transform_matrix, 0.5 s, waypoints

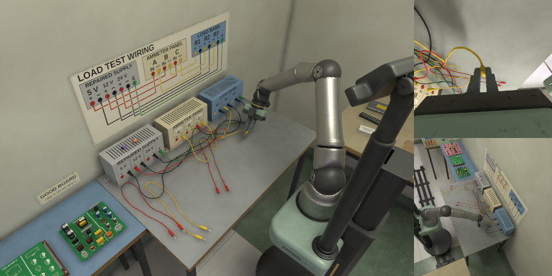R 498 -152 907, -2 50 -86, -100 -3 0, 10. Base. Camera -112 799 1868, 51 -54 -67, -73 -68 -1
matrix: 0.028 -0.999 -0.021 0.498 -0.864 -0.035 0.502 -0.152 -0.502 0.004 -0.865 0.907; gripper: 0.010
base: 0.000 0.000 0.000

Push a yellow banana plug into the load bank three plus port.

matrix: -0.624 -0.694 0.359 0.595 -0.600 0.720 0.349 -0.264 -0.501 0.002 -0.866 0.903; gripper: 0.000
